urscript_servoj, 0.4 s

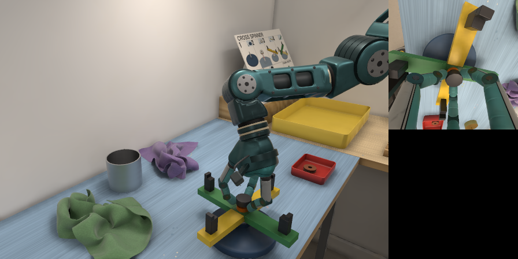R joints -47 41 46 30 -98 72, 395 389 92, 14 -6 -99, 91 -39 15, 28, tips 0 -22 151, 21 12 152, -18 10 151. Torso joints 829. Camera 166 890 487, 54 -74 -39, -81 -59 0
servoj([-0.8251, 0.7155, 0.8097, 0.5161, -1.7046, 1.2569])
rq_move(206)
set_thumb([0.000, -0.022, 0.151])
set_index([0.021, 0.012, 0.152])
set_middle([-0.018, 0.010, 0.151])
set_torso([0.829])

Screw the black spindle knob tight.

servoj([-0.8255, 0.7096, 0.8314, 0.5135, -1.7040, 1.2719])
rq_move(198)
set_thumb([0.000, -0.025, 0.151])
set_index([0.024, 0.013, 0.152])
set_middle([-0.021, 0.012, 0.151])
